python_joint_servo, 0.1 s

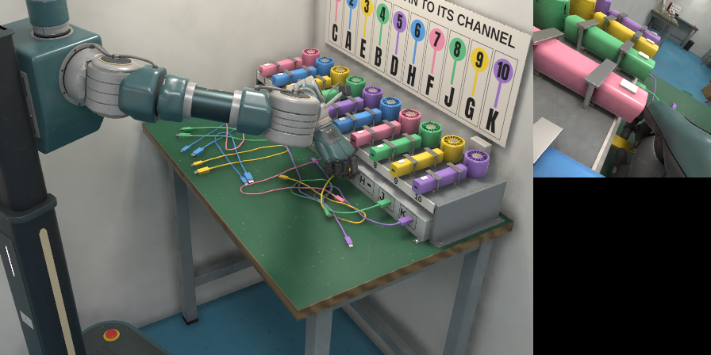R joints 76 58 -96 91 -127 99 -29, 529 -401 27, 19 -7 -98, -34 -94 0, 4, tips 17 33 106, 19 60 109, 7 45 63, -10 43 56, -22 42 51. Torso joints 663. Base. Camera -606 -1108 892, 64 54 -55, 64 -76 0
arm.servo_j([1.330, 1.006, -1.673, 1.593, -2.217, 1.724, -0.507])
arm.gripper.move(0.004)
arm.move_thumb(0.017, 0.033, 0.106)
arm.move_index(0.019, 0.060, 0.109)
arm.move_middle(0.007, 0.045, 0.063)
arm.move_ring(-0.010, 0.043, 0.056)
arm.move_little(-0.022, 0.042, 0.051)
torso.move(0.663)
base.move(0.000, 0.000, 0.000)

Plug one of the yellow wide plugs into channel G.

arm.servo_j([1.332, 1.004, -1.672, 1.587, -2.218, 1.722, -0.511])
arm.gripper.move(0.007)
arm.move_thumb(0.016, 0.031, 0.107)
arm.move_index(0.018, 0.062, 0.109)
arm.move_ring(-0.010, 0.044, 0.056)
arm.move_little(-0.021, 0.042, 0.051)
